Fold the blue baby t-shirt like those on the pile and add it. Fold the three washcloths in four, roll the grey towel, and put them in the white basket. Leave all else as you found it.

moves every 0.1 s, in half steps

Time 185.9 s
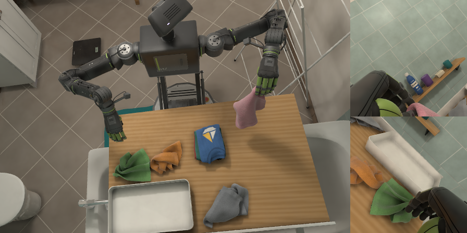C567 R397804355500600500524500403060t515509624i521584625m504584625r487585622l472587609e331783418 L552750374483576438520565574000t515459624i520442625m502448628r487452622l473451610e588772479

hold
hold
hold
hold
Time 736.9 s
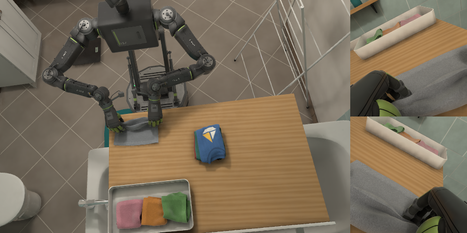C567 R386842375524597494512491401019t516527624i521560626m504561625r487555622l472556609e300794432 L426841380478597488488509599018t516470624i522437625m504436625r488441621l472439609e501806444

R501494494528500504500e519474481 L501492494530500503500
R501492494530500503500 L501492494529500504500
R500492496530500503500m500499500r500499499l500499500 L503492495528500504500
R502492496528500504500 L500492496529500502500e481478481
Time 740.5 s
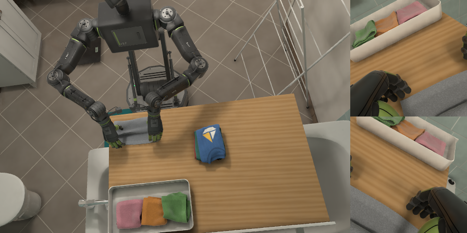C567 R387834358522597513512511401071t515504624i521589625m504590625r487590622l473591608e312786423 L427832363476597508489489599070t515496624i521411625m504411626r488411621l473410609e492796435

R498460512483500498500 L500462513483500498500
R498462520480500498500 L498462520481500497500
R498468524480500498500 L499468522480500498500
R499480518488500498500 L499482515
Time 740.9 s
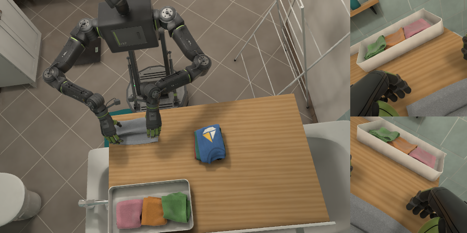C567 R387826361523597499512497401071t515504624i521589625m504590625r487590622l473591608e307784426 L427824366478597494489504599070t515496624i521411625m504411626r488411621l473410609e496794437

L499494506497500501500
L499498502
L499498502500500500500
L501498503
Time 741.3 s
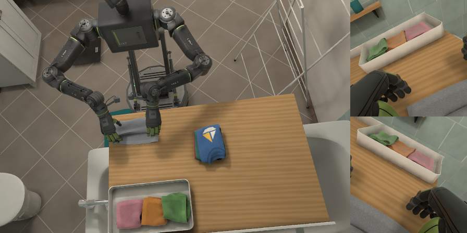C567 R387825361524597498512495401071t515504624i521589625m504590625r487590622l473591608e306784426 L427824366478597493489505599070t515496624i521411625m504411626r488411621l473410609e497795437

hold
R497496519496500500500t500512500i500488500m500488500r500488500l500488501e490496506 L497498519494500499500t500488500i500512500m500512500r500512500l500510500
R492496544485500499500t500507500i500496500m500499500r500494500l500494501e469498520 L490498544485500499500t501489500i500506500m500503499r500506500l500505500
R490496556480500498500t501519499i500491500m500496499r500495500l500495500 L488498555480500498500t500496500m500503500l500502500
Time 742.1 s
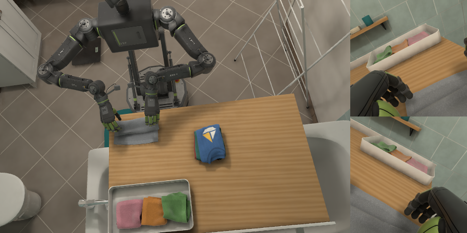C567 R385826375526595481511478403047t515517624i521577625m504580625r487578622l473580610e297787433 L425825379480595476489522597039t516477624i521425625m504421625r488422622l473420610e502799442

R496526541482500499500t501522496i500489498m500496499 L496526541482500499500t499507500i500498500
R498532538485500499500t500498500i500501500m500499500 L496532537483500498500t499513502e509526516
R498536524489500499500 L498534524488500498500e506522514
R499536511494500499500 L501536512494500499500e502522513
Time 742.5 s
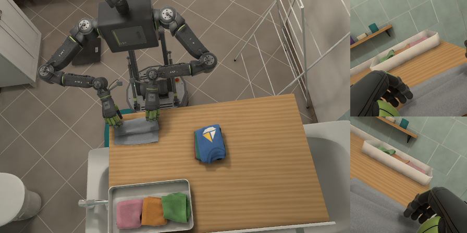C567 R384833381526592471511467406040t515522624i521575625m504577625r487578622l473580610e294794437 L424832386481592465489533594045t515483624i521423625m504422625r488422622l473420610e504805446

R501534503 L501534503e498520508
R500530500 L499530502e502514505
R501524503 L499524502
R501514503 L501514503
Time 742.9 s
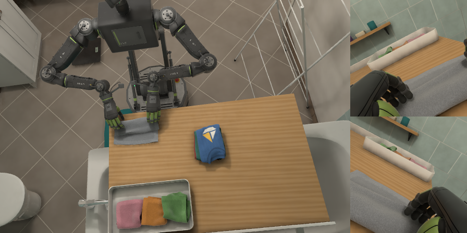C567 R384840381527592470511466407046t515517624i521577625m504578625r487578622l473580610e294798438 L424839386482592465489534593046t515484625i521423625m504422625r488422622l473420610e504808447

R501506503 L501504503
hold
hold
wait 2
R500498500496500500500t500505500i500495500m500495500r500495500l500497500 L499498502497500501500t500493500i500504500m500505500r500505500l500503500
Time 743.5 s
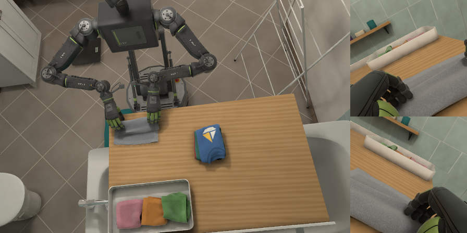C567 R384841381527592470511466407046t515516624i521577625m504578625r487578622l473580610e294798438 L424840386482592465489534593046t515484625i521423625m504422625r488422622l473420610e504809448

L500498500496500500500
R500498500496500500500i500495500m500495500r500495500l500496500 L500498500494500499500t500494500i500504500m500505500r500505500l500503500
R500496500494500499500t500503500i500495500m500495500r500495500l500496500 L500498500494500499500t500495500i500504500m500505500r500505500l500503500
R501498503494500499500t500503500i500495500m500495500r500495500l500496500 L499498502496500500500t500495500i500504500m500505500r500505500l500503500
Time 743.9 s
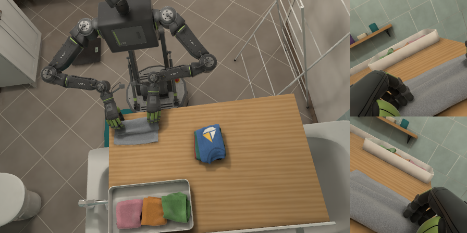C567 R384841381527590466511462408035t515521624i521571625m504572625r487572622l472575610e294799438 L424840385482590461490538592033t515476625i521428625m504429625r488428622l473424610e504810448

R501498503496500500500t500503500i500495500m500495500r500495500l500496500 L501498503496500500500t500495500i500504500m500505500r500505500l500503500
R500498500496500500500t500503500i500495500m500495500r500494500l500496500 L502498501494500499500t500495500i500504501m500505500r500505500l500504500
R500498500494500499500t500503500i500495500m500495500r500494500l500496500 L500498500494500499500t500495500i500504501m500505500r500505500
R500498500494500499500t500504500i500495500m500495500r500494500l500495500 L500498500495500502500t500495500i500505500m500506500r500505500l500504500
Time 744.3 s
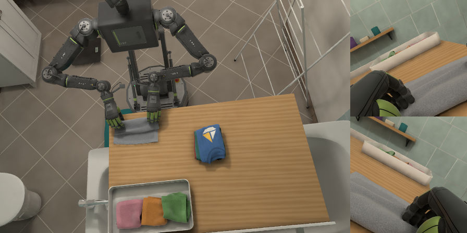C567 R384841381528589463511459410026t515524624i521565625m504565625r487566622l472570610e294801439 L424840385482589457490541590022t515471625i521433626m504435626r488434622l473429610e504811449

R500498500496500500500i500495500m500495500r500494500l500495500 L500498500496500500500t500495500i500507500m500506500r500505500l500505500
R500498500496500500500t499504500i500494500m500495500r500494500l500494500 L502498501494500499500t500494499i500507499m500506499r500505500l500505500
R500498500494500499500t499504500i500494500m500495500r500494500l500494500 L500498500494500499500t500494499i500507499m500506499r500505500l500505500
R502498501494500499500t499505500i500494500m500494500r500494499l500494500e501498498 L500498500496500500500t500493499i500508499m500506499r500505500l500506500
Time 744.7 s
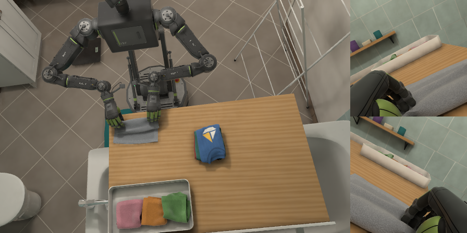C567 R384841380528587459511455411018t515527625i521560626m504560626r487559622l472563610e293802439 L424840385483587454490545589013t515468625i521439626m504440626r488440622l473434610e504812449

R501498503496500500500t500506500i500493500m500494500r500494499l500494500e501498498 L499498502496500500500t500498500m500506500r500506500l500506500
R501498503496500500500t500507500i500492499m500493499r500494500l500494500 L501498503494500499500i500507499m500506499r500506500l500506500
R499498502494500499500t500503499i500490498m500492498r500495500l500494500 L502500501494498499500t500498499i500507499m500507499r500506500l500506500
R499498502494500499500i500490497m500492498r500494500l501494500 L502498501496498500500i500507500m500507499r500506499l500506500
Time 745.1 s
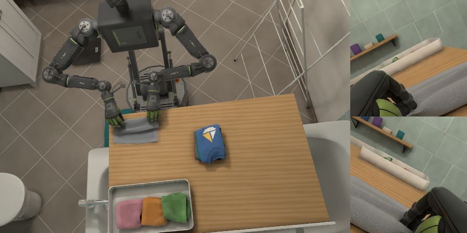C567 R385840380528585457510452413013t516528626i521556627m503556627r487553622l472557610e293802440 L424839385483585451490548587010t515469626i521444626m504444626r487446622l472441610e504813450

R501500503496500500500m501492499r500494499l501494500 L501498503496500500500i500507499m500507499r500506499l500506500
R501500503496500500500i499496499m501492499l501495499 L501498503496500500500i500508498m500508499l500506500
R501500503496500500500t500520495i498491497m501495497 L501500503496500500500t501487497m500504498l500505499
Rt502535488i497483493m501492494 Lt503472490i499513494m501507495
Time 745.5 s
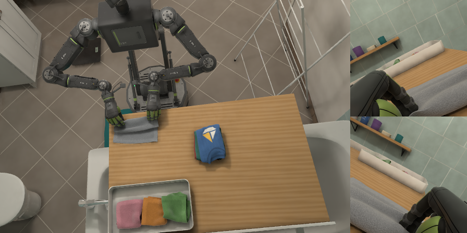C567 R385840380529583453510448415011t516526625i521551626m504552627r487548622l473549609e293803440 L424839385483583447490552585006t515470625i521449626m504449627r487452621l472449610e504813450

Rt504545480i497476488m501488492 Lt505459481i497520490m501511492
Rt504543480 Lt506458479i497522489m501513493
Rm501486493 Lt505459479m502513493
Rt505542480i496476488m502485493 Lt505459479i496523489
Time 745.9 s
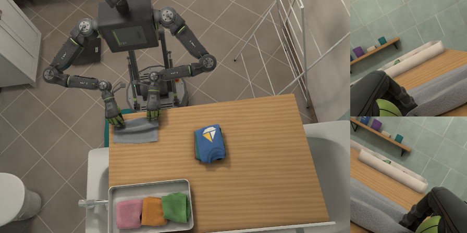C567 R385840380529583453510448415006t515531625i522551626m502553627r487548622l473549609e293803440 L424839385483583447490552585002t515466625i521448626m502448626r487452621l472451609e504814450

Ri496475487 Lm503514493
Rm502484492 Li497524488
Lt505459479
Lt505458479i496525488m503514493
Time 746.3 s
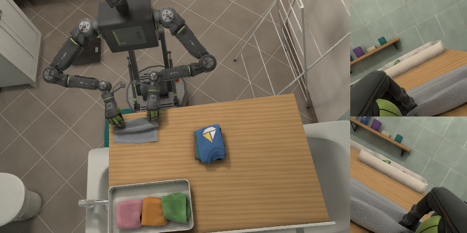C567 R384840380529583453510448415006t516532625i522551626m507554627r487548622l473549609e293803440 L424839385483583447490552585002t515466625i522449626m502449626r487453621l472451609e504814450

Lt505458478
R502492501504500500500 L500494500504500500500
R500484500511500501500 L500486500511500501500t505457478
R499480502515500501500 L500480500515500501500m502514492
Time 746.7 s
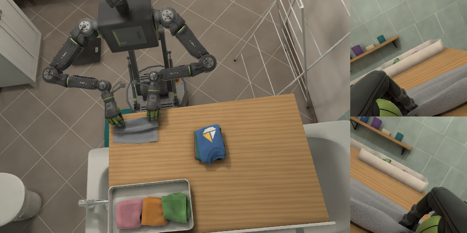C567 R385839380528585456510452413006t516532625i522551626m507554627r487548622l473549609e293802439 L424838385483585450490548587002t515466625i522449626m503449627r487453621l472451609e504812449

R501478503517500502500 L501478503517500502500e500472487
R501478503517500502500 L501478503517500502500e500472487
R500480500520500502500 L503480499520502502500m501515492e502472488
R498482499523500503500 L503484499524502502500
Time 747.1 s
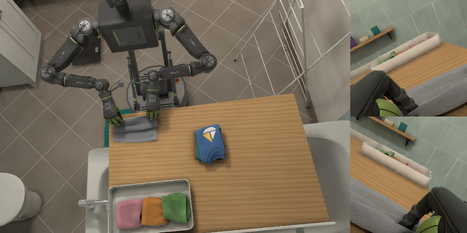C567 R384836380527591468511464407006t516531625i522551626m507553627r487548622l473549609e294796437 L424834385481591463489536593002t516466625i522450626m504449627r487453621l472451609e504807447

R500482500523500503500t505542479 L504482497524500502500
R500482500523502503500 L504484497523500503500
R498484499523502503500 L504484497523502503500
R498484499524500502500e511470488 L503484499524502502500
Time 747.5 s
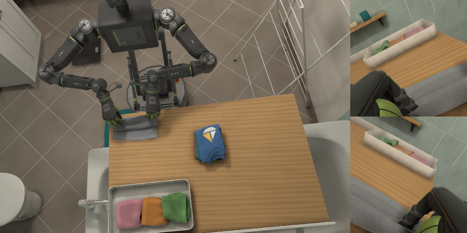C567 R384832380525596485510482402005t515532625i522551626m507553627r487547622l473549609e295790434 L424832385479596480489518598002t515467625i522450626m503450626r487453621l472451609e504802444

R499488497526500503500e508470489 L502486496524500502500t505456477
R498490495526500503500 L501490494524500502500
R499490493526500503500 L502492492526500503500
R500490496526500503500 L503492495527500501500
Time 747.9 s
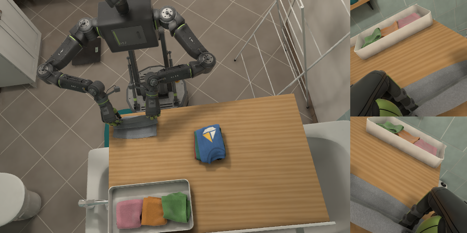C567 R384831380523597501511499401005t515532625i522550626m507553627r487547622l473549609e298785432 L424830384477597496490501599001t515467625i522450626m503451626r487453621l472451609e501798441

R500488496526500503500 L503488495527500501500
R498488495525500504500 L503490495526500503500
R501490494525500504500 L503490495526500503500
R500492496520500502500 L502494496518500501500
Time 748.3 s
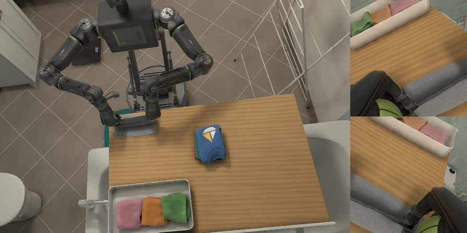C567 R384829379521595523510521403005t515532625i522550626m507553627r487547622l473549609e303782428 L425828383475595519490478597001t515467625i522450626m503451626r487453621l472451609e498795438

hold
hold
L501496503500500500500
hold
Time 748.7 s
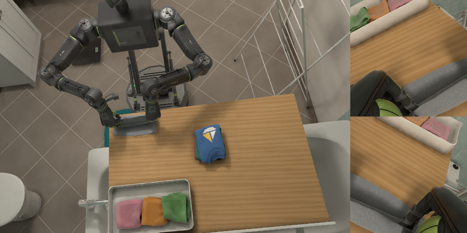C567 R384828379521594526510525404005t515532625i522550626m507553627r487547622l473549609e304782428 L424827383475594521490475596001t515467625i522450626m503451626r487453621l472451609e497794437

hold
R500500500502500501500 L502500501502500501500
R500502491508500502500 L503504490509500500500
R502506480517500502500 L504506480515500501500
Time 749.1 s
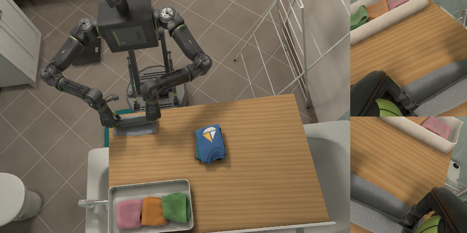C567 R384829378520594528510527404005t515532625i522550626m507553627r487547622l473549609e305782427 L425828382475594524490473596001t515467625i522450626m503451626r487453621l472451609e496794437

R503508474520498502500 L504508475520500502500
R504508472520498502500 L503510474520500502500
R503508474517500502500 L503510474517500502500
R502510476514500503500 L504512475513500500500
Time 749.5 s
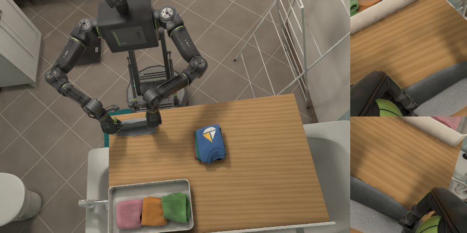C567 R385831372519589542510541409005t515532625i522550626m507553627r487547621l473549609e313783423 L425830377473589537491459591001t515467625i522450625m503451626r487453621l472451609e490794433

R502512476512500502500 L503512477513500500500
R502512476512500499500 L503514477512500499500
R501512478507500499500 L502514479507500499500
R501514482 L503514481
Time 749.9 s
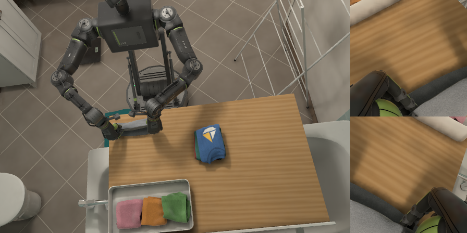C567 R385834367518585549510548413005t515532625i522550626m507553627r487547621l473549609e320784420 L426833371473585544491452587001t515467625i522450625m503451626r487453621l472451609e484794431

R500512484 L502512483
R501512482 L502512483
R502514479493500501500 L503516481494500499500
R502516479488500501500 L504518480489500499500
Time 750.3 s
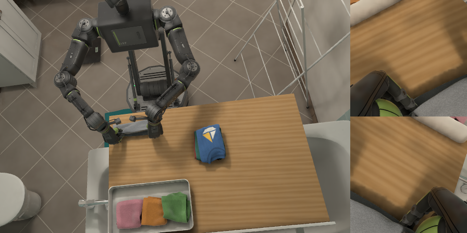C567 R386837362518586547510547412005t515532625i522550626m507553627r487547621l473549609e323786419 L426836367473586543491453588001t515467625i522450625m503451626r487453621l472451609e481794430

R499510488e502500501 L502510488491500500500
Le499496497
hold
L502498501
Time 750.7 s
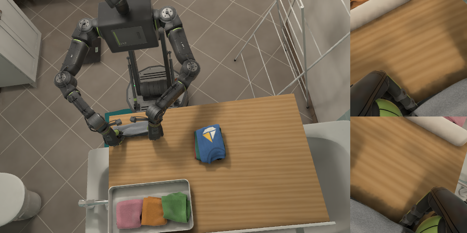C567 R386839360518588545510544411005t515532625i522550626m507553627r487547621l473549609e323785419 L426838365473588540491456589001t515467625i522450626m503451627r487453621l472451609e481794430

hold
hold
R499496502496500500500t505541481i496477488 L501496503496500500500t505457479m502513493
R499494502492500498500t503530488i498488494m497493495r500508501l498507502 L501494503491500500500t503470487i498511495m501504496r499493502l498493502
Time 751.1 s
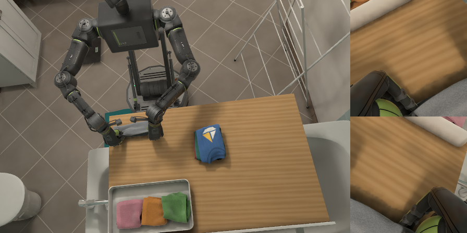C567 R386839360518588544509543410005t515532625i522550626m507553627r487547621l473549609e323785419 L426838364473588539491458590001t515467625i522450626m503450627r487453621l472451609e482795430

R499492502489500499500t501505498i499509500m498510499r499517502l497516502 L501492503489500499500t501495496i499490500m500486499r499482502l498484502
R501490503489500499500t500486500i499521501m498518499r499524501l500528500 L501492503489500499500t500515499i500475500m501478499r499473501l500473500
R501490503489500499500t500481500i499523499m500522499r500522500l501522499 L501492503491500500500t499521500i499475499m501476500r500480500
R501492503489500499500t500480500i498521498m499516498r501513499 L499492502491500500500t499521501i499480499m501485499r502491498l502487499
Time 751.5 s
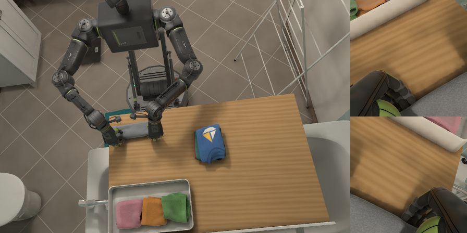C567 R386838360519591537510535407032t515523625i522569627m504570626r486570623l471574610e319785420 L426837364474591532490464593032t515476624i521429626m504430626r486428623l471426610e485795431

R501492503489500499500t500492500i499509499m500508499r501508499l501506499 L499492502489500499500t500509500i499493499m500493499r501494499l502494499
R501492503490500497500t500499500i500502500m500501500r501503499 L499494502489500499500t500501500i500499500
R501492503489500499500m500499500 L499494502489500499500t500499500r500496500
R499494502489500499500 L499492502489500499500i500501500
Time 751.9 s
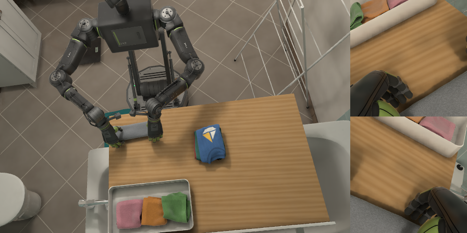C567 R386837360520594529510528404048t515515624i521578626m504578626r487577621l472580609e316785421 L426836364475594525490472596047t515484624i521422625m504423625r487423622l473420609e487795432

R499492502489500499500i500499500 L501492503491500500500i500501500
R501494503491500500500 L501492503491500500500
R502492501491500500500 L499492502489500499500
R501490503489500499500 L501490503489500499500
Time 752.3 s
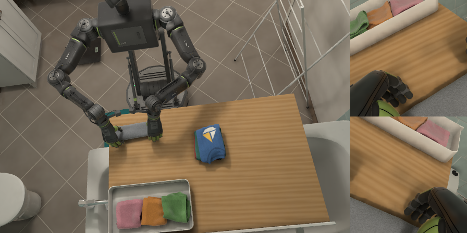C567 R386836359520595522510521403047t515516624i521577626m504577625r488578621l472580609e314785422 L426835363476595518490479597046t515484624i521423625m504423625r488422622l473420609e489796433

R499478502488500498500 L501480503487500500500
R500466504485500499500 L500466504485500499500
R500458509483500498500 L498456508485500499500
R500458513483500498500 L500456513482500499500
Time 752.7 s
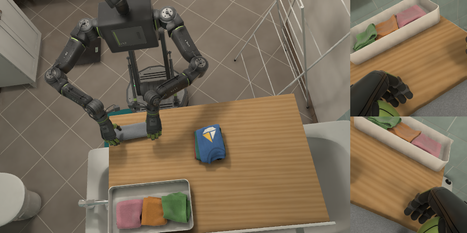C567 R386830359522597511510509401047t515516624i521577626m504577625r488578621l472580609e310783424 L426829364477597507490490599046t515484624i521423625m504423625r488422622l473420609e492794435

R497464523479500498500e472484514 L499466522479500498500
R498474533478500499500 L497474530477500497500e526496514
R498486524487500500500 L498484524485500499500e518492509
Le505494503
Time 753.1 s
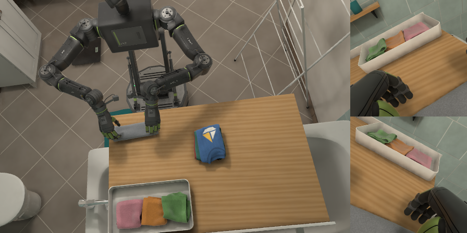C567 R385824364523597498510495401047t515516624i521577626m504577625r488578621l472580609e304781428 L426823368478597493489505599046t515484624i521423625m504423625r488422622l473420609e497793437

hold
R502500501
hold
hold
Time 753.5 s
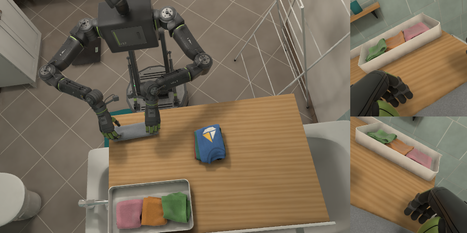C567 R385824364523597498510496401047t515516624i521577626m504577625r488578621l472580609e304781428 L426823368478597493490505599046t515484624i521423625m504423625r488422622l473420609e497793437

R500496504498500499500 L500496504
R500496504
hold
hold
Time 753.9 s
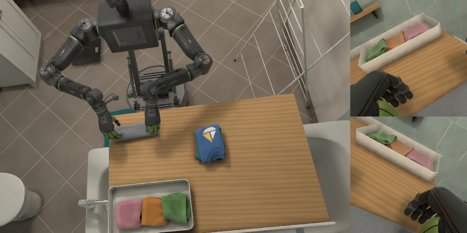C567 R385824364523597497510495401047t515516624i521577626m504577625r488578621l472580609e304781428 L426823368478597493490505599046t515484624i521423625m504423625r488422622l473420609e497793437

R496500520487496500500t500501500i500499500r500498500l500498500 L494500528485496499500t500499500r500502500l500502500
R493504542471492498500t500508499i500496499m500498499 L487502554472492496500t500492499i500504500m500502500
R494512554466494495500t500501500i500499500m500499500 L487510561468494496500t500499500i500501500m500500501
R495520552469498495500t500510499i500495500m500497500 L492518553468498496500t501489499i500506500m500503500
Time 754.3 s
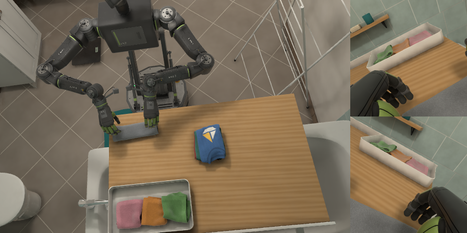C567 R384825369525596485514481403041t515520624i521575625m504576625r488576621l472578609e297785433 L424824375480596479486519597041t515480624i521425625m504423625r488424622l473422609e500797440

R498530538472500496500t500498500i500501500m500500501 L495530538472500496500t500502501i500499500m500501500
R499534522474500497500 L498534524476500498500i500499500
R500536513481500497500i500502500 L500536513480500498500
R501534507488500498500 L499534506488500498500
